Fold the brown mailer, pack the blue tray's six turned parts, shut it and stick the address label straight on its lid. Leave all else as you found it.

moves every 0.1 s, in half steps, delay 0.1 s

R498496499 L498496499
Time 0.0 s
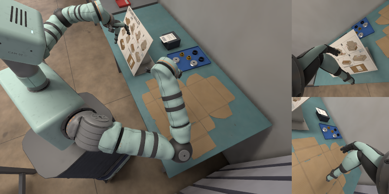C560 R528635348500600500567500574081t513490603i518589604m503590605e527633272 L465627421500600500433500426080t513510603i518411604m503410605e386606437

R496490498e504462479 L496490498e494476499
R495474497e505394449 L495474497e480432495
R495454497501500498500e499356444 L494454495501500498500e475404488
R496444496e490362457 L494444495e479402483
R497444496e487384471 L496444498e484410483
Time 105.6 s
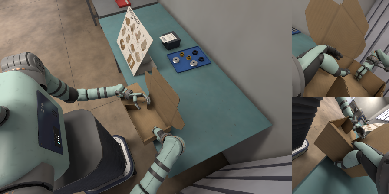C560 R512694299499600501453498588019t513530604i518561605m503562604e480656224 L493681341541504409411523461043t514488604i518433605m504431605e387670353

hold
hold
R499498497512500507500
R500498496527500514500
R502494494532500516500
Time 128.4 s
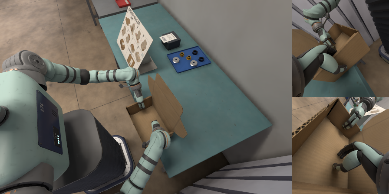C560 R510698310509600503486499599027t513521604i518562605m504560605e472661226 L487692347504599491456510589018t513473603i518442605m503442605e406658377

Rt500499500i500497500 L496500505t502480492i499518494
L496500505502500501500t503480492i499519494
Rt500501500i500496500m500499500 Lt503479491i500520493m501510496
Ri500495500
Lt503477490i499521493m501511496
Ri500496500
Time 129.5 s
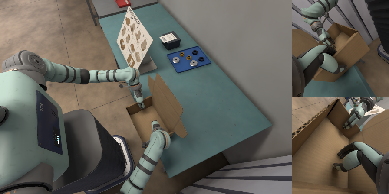C560 R510698310509600503486499599027t512522604i518562605m504560605e472661226 L487692347503600494456506589017t513473603i516443605m504442605e406657377

Rt500497500i500498500 L501506498507498503500
L501508498507498503500
L501508498507500503500
L501508498t504475489m500508498
R501512494 L501508498503500503500
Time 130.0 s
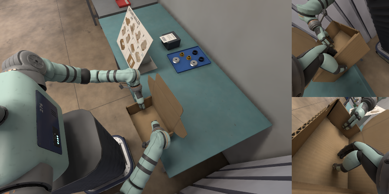C560 R510698310509600503486498599027t512521604i517562605m504560606e472661226 L487693346501600499455502589018t513475604i516445605m504444604e408657377

Lt504473488i501517494
hold
hold
L500508500
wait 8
L497502501491500496500
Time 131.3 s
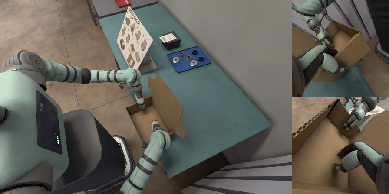C560 R510698310509600503486498599027t512521604i517562605m504560606e472661226 L487693346501600499455501589018t513475604i518445605m504444604e408657377

L497496501482502490500
L497494503477500488500
L497492503475500487500
L498492499481500490500
hold
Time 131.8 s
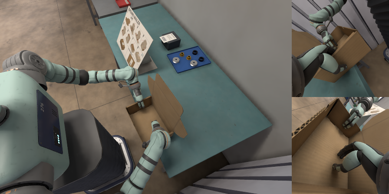C560 R510698310509600503486499599028t512519604i517560605m504560606e472661226 L487692347510597480457523587012t514471603i518446605m504446604e403659376

L502492496494500498500t502478490i499516494
L502492496494500498500
Lt503477489i499517493m500507497
hold
hold
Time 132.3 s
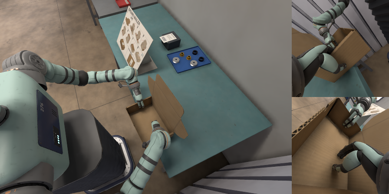C560 R510698310509600502486499599029t512518604i517559605m504560606e472661226 L487692347512597477457526586004t514468602i519452604m504450603e402660375

Lt502477490i498513495m500504500
Lt502477489m500504499
L502500496507500503500t501483493i498510496m500502500
L501512494518500508500t501487495i499508497m500501499
L500514496517500507500t501490497i500506498m501500500
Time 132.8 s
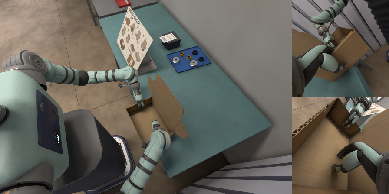C560 R510698310509600502486499599029t512518604i517559605m504560606e472661226 L487693347509598483456520588004t513468602i517451604m503450604e403659376

L499516497503500503500t501493498i500504499
L501520498496500500500t501495499i500504499m500500501
L501524498t501496499i500504499
L499522497t501496499i500503499m500499500
L499520497t500497499i500502499m500500499
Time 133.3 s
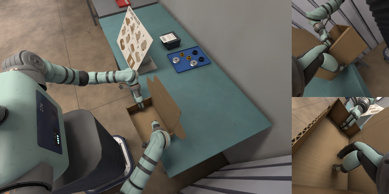C560 R510698310509600502486499599029t512519604i517559605m504560606e472661226 L487697347509598483456519588006t513468603i518450605m504449605e403660375

L499516497
hold
Lt500497500m500500501
hold
hold
R501510498497494501500 L512504503500502500500t501492497i500505499m500501499e512502492
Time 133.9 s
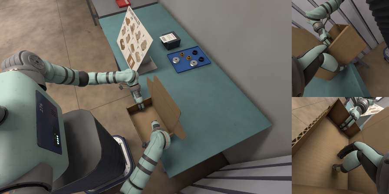C560 R510698310509600502486499599028t512519604i517559605m504560606e472661226 L487697347509598482456520588007t513470604i518451604m504449605e403660375

R506508501497488501500 L525498508t502486494i499509497m500503498
R521508507 L539496515500502500500t501485494
R536508513 L551498517500504500500t500485494i499510496m500504499
R548508516500502500500 L558498518500504500500
R554508516500504500500 L560498521502504501500i500509497
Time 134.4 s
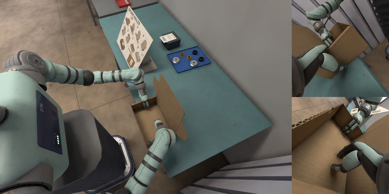C560 R518698313508600501483500599030t516516604i518557605m504560606e478657231 L499697351508598481459520589005t513469603i517452604m504450604e415656374

R556508517501506498500 L560498521502504501500t502485494
R551508517t497503500i500502501 L557498520503504499500
R531508509501502498500 L536498513
Rt497504500 L514498504
Rt497503500 L502498501500500500500
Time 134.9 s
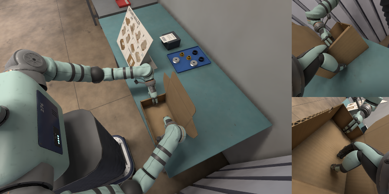C560 R527698316509600501485500599029t515517604i518557605m504560606e483653237 L508697355508598482462520590005t513469603i517452605m504450604e428649373

R501508498 Lt501487496
R501508498500500500500 Lt501489496i500507497m500503499
Lt501490497i500507498
hold
Ri500503501
L500500500
hold
Rt498501500i500503500
Li499507497
Lt501488496i499508497
R501496498i500503501m500501500 Lt501494498i500504498m500502499
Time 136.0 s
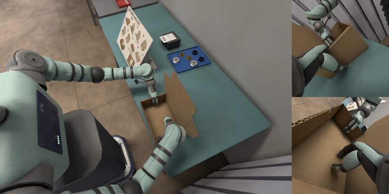C560 R527698316509600501486500599029t515518605i518558605m504560606e483653237 L508697355508598482462520590005t513469604i517452605m503450605e428649373

R501476498t498498500i500505501m500503500 Lt500501500i501500500m500501500
R500444500t499496500i500506501m500505500 L498498499i500499500m500499500
R496418498t499495500i500505500 Lt500502500i500498500m500498500
R493406491e520482489 L496494498506500502500t500502500i500498500m500497500
R488406482t500498500 L496488498513500505500t500503500i500497500m500497500
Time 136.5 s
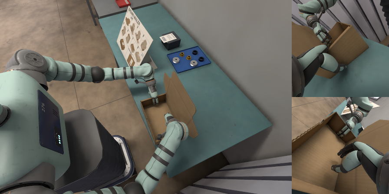C560 R527682315509600501486500599038t513514605i518565606m504565606e486650234 L508696355507598483462518590010t513471604i518449605m503448605e428649374

R478416465 L497480497520500509500t500509500i500490500m500492500
R468430443 L498476495528500512500t500512500i500488500m500490500
R469452445 L496470494526500511500
R482478471 L496458494518500508500
L499440497507500503500
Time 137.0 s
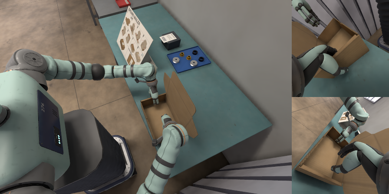C560 R520667305510600502486500599039t513513605i518565606m504565606e488648223 L507689355499600504461496592033t513483604i518437605m503438605e429646377

L500420500494500498500
L482416497491500496500
R498496499 L455424488e470498529
L452448484496500500500
L473476491
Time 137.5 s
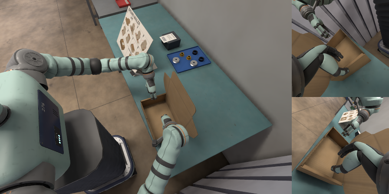C560 R520667305509600501485500599039t513513605i518565606m504565606e488648223 L501670353501600500460500592034t513484604i518437605m503437605e424644384

L493494497
hold
hold
hold
L496496498
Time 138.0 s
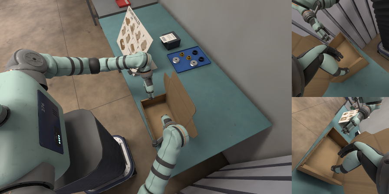C560 R521667305509600501485500599039t513513605i518565606m504565606e488648223 L501670353500600500461500592034t513484604i518437605m503437605e424643384

L494494498
hold
hold
hold
R463508469516500503500e457534462 L493460506500484500500t500507500i500494500m500494500
R427518441531502504500e411560423 L487422514500468500500t500512500i500489500m500488500
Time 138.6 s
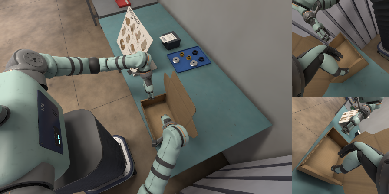C560 R520667304508600503485498599039t513513605i518565606m504565606e485651219 L500669353500600499459500591034t513484604i518437605m503437605e423643386

R415520429535502504500e386560415 L485408515500464500500t500517500i500484500m500484500
R415520429536500507500e374550423 L486406513500464500500t500516501i500482500m500482500
R419524431536500507500e364538431 L487408514500464500500t500512501
R420526433536500507500e356526441 L488412517500464500500t500508500
R418526432536500507500e354512451 L488410519500464500500
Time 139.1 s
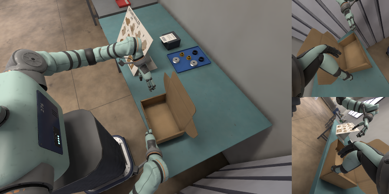C560 R498673287504593536488465593039t513513605i518565606m504565606e449663199 L497644357500600500430500572077t513505605i518414605m503416605e421631397

R417524434536502507500e354498460 L486410518499464502500
R418524432536502507500e361486469 L487410516499462502500
R420530433533500505500e377478478 L487410516500462500500
R436548440508502501500e409476483 L487410516500464500500
R454566445481502498500e439478485 L489416515498466499500
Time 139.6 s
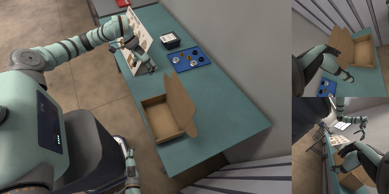C560 R476681270501578562491438578039t513513605i518565606m504565606e415660191 L493620362500600501410500543080t513507604i518414605m503414605e420613406

R461576449467502497500 L494448508498480499500
R465578448463504495500 L497480503500494500500
R465578448463504495500 L498494499
R463578449463504495500e457486510
R463578449463504495500e457490519
